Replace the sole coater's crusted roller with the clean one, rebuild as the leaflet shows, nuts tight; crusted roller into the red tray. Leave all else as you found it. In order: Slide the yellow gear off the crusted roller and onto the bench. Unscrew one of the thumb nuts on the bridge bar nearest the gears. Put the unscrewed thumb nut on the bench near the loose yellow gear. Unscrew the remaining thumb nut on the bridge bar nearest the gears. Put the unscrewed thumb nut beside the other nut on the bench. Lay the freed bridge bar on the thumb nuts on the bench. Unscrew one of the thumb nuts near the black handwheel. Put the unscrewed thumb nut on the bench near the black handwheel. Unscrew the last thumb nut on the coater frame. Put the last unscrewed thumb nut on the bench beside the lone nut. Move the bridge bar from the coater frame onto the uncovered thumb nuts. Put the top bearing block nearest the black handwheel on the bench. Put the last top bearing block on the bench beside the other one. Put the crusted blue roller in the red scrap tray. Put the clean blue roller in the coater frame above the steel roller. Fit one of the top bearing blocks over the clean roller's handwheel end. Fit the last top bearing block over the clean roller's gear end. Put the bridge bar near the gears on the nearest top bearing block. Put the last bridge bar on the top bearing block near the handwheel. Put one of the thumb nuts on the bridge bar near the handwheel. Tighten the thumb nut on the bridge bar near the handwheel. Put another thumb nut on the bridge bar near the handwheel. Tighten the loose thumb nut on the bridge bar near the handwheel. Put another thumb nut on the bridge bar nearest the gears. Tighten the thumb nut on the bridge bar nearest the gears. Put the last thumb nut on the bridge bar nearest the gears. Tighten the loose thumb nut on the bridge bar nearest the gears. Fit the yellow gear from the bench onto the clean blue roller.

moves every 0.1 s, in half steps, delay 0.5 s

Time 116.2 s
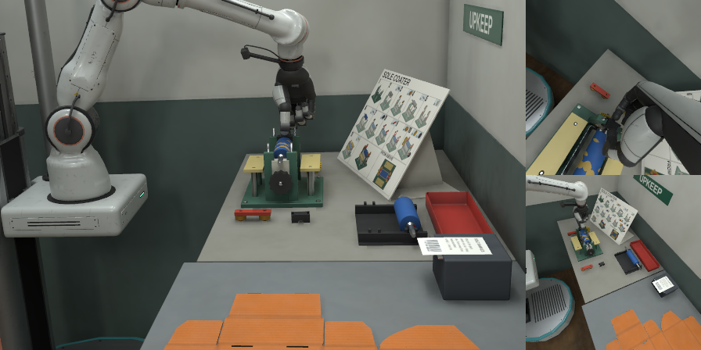C517 R508602676497594467510533594009t524545655i525589657m509562605r486557594l469556584e413503656

Ri501495500
Rt501500499i501498499
Rt501502498i501496498m500500498r500501497l501500498
Rt501504497i501495496m500500495r500500496l501501496
Rt501506498i501494497r500500496
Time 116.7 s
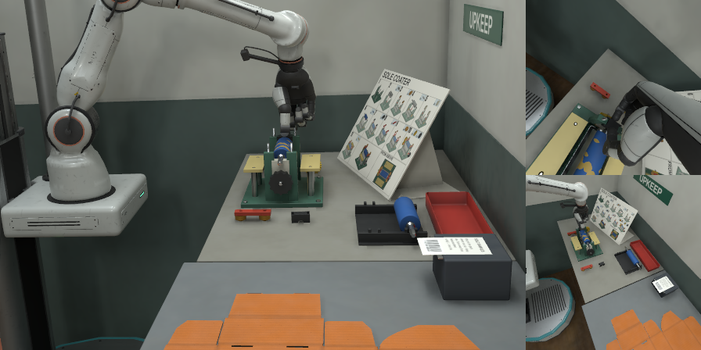C517 R508603676497594467510533594005t524548655i525586657m509562605r486557594l469556584e413503656

Ri501493497m500500495r500500496l501501496
Rm500500496r500500496l501501497
Rm500500496r500501496l501501497
Rm500500496r500501496l500501497
